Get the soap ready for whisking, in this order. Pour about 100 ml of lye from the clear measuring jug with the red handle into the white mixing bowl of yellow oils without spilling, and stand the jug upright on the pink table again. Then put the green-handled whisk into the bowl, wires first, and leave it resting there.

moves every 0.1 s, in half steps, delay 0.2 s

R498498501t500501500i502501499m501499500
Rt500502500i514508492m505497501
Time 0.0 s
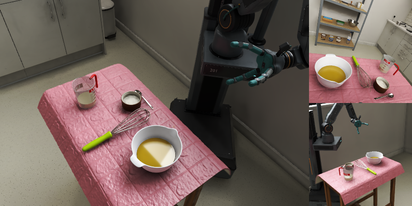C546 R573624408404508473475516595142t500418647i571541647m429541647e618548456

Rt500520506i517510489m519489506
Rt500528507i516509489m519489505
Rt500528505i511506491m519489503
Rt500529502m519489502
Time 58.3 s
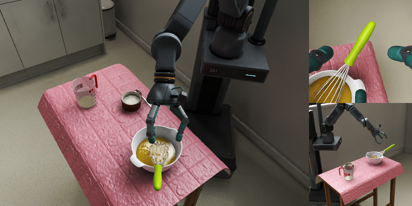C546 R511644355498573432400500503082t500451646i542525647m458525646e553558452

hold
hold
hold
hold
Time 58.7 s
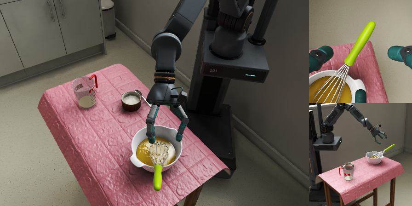C546 R511644355498573432400500503082t500451646i542525647m458525646e553558452

hold
hold
hold
hold
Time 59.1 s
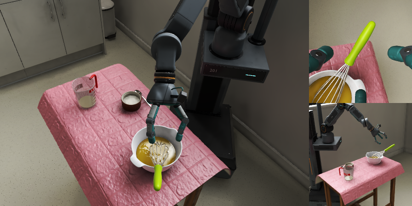C546 R511644355498573432400500503082t500451646i542525647m458525646e553558452

hold
hold
hold
hold
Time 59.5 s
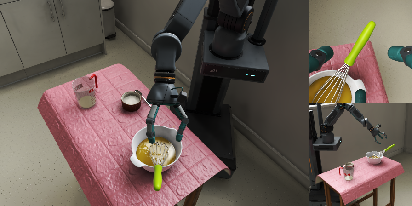C546 R511644355498573432400500503082t500451646i542525647m458525646e553558452

hold
hold
hold
hold
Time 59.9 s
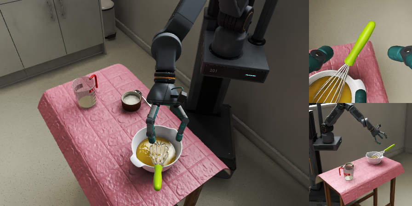C546 R511644355498573432400500503082t500451646i542525647m458525646e553558452

hold
hold
hold
hold
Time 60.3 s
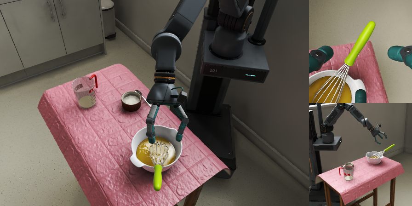C546 R511644355498573432400500503082t500451646i542525647m458525646e553558452

hold
hold
hold
hold
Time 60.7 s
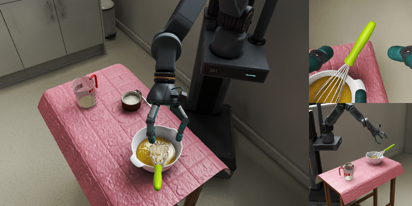C546 R511644355498573432400500503082t500451646i542525647m458525646e553558452

hold
hold
hold
hold
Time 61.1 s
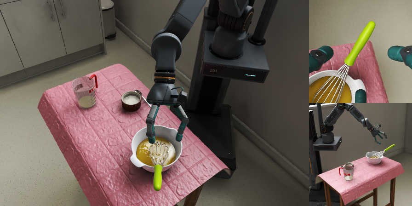C546 R511644355498573432400500503082t500451646i542525647m458525646e553558452

done
